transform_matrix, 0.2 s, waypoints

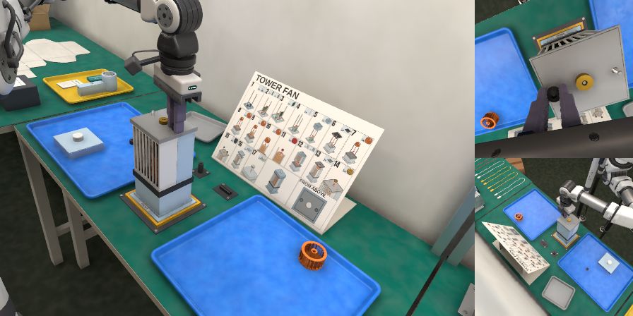R 528 -142 252, 1 0 -100, 34 94 1, 16. Base. Camera 36 -550 607, 74 38 -56, 52 -84 13
matrix: -0.941 0.338 0.007 0.528 0.338 0.941 0.003 -0.142 -0.006 0.005 -1.000 0.252; gripper: 0.016
base: 0.000 0.000 0.000

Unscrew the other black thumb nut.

matrix: -0.990 -0.143 0.010 0.528 -0.143 0.990 -0.001 -0.142 -0.010 -0.002 -1.000 0.251; gripper: 0.000
